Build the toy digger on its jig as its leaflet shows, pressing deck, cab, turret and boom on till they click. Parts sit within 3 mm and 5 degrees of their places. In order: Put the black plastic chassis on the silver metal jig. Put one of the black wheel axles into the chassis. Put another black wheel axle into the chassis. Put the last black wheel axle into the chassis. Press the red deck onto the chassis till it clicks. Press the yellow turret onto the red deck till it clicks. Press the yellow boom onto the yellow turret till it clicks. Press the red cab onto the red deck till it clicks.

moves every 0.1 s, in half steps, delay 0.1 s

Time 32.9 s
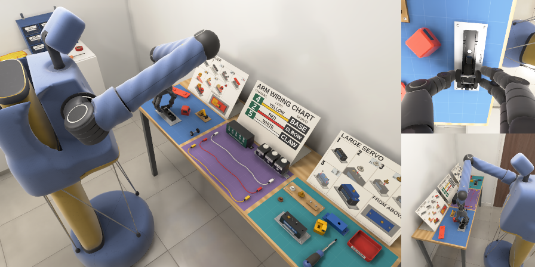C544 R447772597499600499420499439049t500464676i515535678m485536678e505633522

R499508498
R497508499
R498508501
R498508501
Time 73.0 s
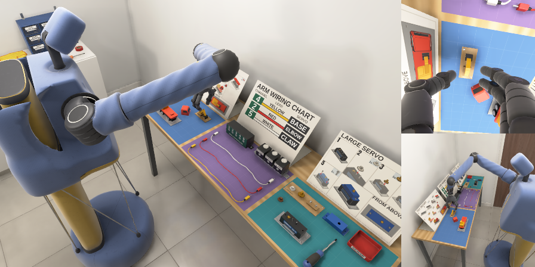C544 R505762590496600502426498433051t500462676i515536678m485536678e522636487

R500524500498516501500t500511500i500488500m500489500
R499536498498514501500t500511500m500489500
R497538499t500505499i500496499m500496499e505524509
R496534500t500502500i500498500m500498500
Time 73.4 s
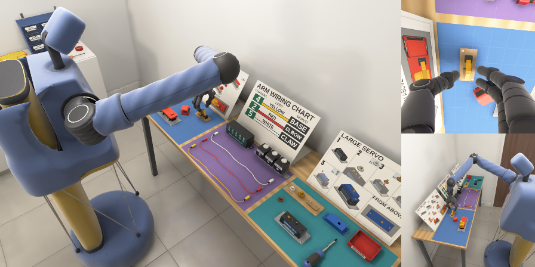C544 R506768589495600502420497440030t500473676i515525678m485525678e523641489

R496522502t500505499i500495499m500496499
R498510501t500514496i500489497m500489497
Rt500502500i500498500m500499500
Rt500496502i500503502
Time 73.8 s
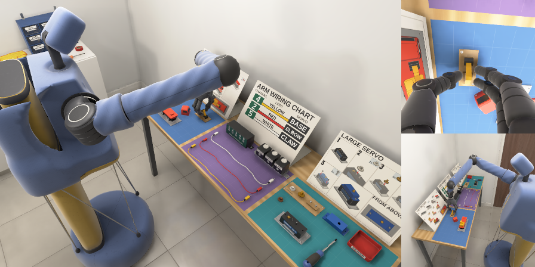C544 R506773590495600502420497440014t500482674i515518676m485519676e523643489

R496498500i500506502m500505502
Ri500503501
hold
Rt500505500i500495500m500496501
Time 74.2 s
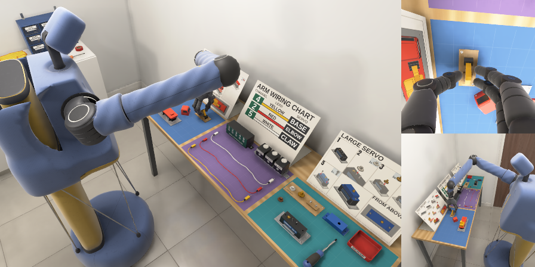C544 R506773590495600502420497440025t500475677i515523678m485523678e523643489

Rm500496500
Rt500505500i500495500m500495500
Rt500505500i500495500m500494500
Rt500505500i500495500
